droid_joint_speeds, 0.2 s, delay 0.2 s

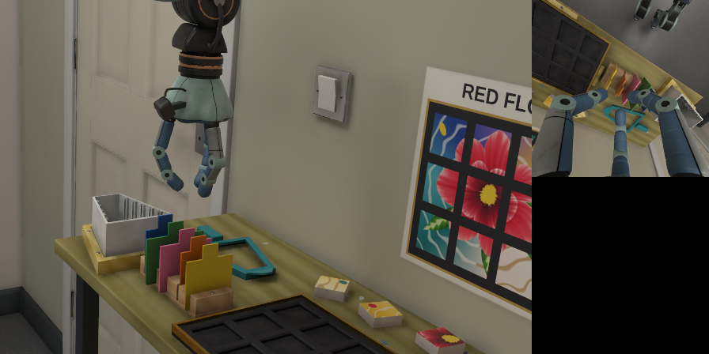R joints 17 10 92 3 69 -99, 437 -134 194, -1 0 -100, 15 99 0, 31, tips 0 -29 147, 18 10 147, -18 10 147. Torso joints 204. Camera -218 -897 494, 70 66 -27, 70 -71 8

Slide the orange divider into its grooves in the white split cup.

[-0.01, 0.05, 0.01, 0.04, -0.07, 0.03, 1.00, 0.000, 0.031, -0.030, -0.084, -0.051, -0.050, 0.084, -0.051, -0.050, 0.000]
